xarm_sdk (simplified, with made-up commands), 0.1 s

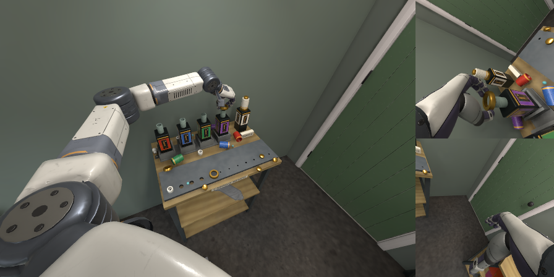R 427 -456 269, 0 0 -100, 100 0 0, 96, tips 15 -12 123, 21 106 124, 4 106 125, -13 107 122, -28 104 102. L 729 326 237, 29 29 -91, -81 58 -7, 39, tips 15 -19 124, 24 -75 126, 6 -71 125, -10 -43 56, -22 -42 51. Base. Head 32 44. Camera 120 44 643, 61 38 -69, 53 -85 0
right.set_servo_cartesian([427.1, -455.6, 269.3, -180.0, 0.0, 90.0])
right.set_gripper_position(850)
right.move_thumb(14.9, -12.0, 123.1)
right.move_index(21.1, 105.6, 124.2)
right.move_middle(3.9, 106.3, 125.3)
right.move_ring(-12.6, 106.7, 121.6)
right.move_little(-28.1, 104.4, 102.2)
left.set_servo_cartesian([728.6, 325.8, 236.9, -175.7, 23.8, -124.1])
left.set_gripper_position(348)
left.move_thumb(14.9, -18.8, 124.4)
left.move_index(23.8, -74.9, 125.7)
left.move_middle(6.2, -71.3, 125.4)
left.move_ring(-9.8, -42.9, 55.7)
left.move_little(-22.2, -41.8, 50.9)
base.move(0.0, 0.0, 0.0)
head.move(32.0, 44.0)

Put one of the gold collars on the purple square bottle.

right.set_servo_cartesian([427.2, -456.0, 269.6, -180.0, 0.0, 90.0])
left.set_servo_cartesian([730.0, 328.5, 234.9, -175.9, 24.4, -124.2])
left.set_gripper_position(216)
left.move_thumb(15.7, -30.0, 122.5)
left.move_index(22.9, -67.4, 124.6)
left.move_middle(6.2, -65.2, 123.4)
left.move_ring(-9.9, -43.1, 55.6)
left.move_little(-21.9, -41.9, 50.8)
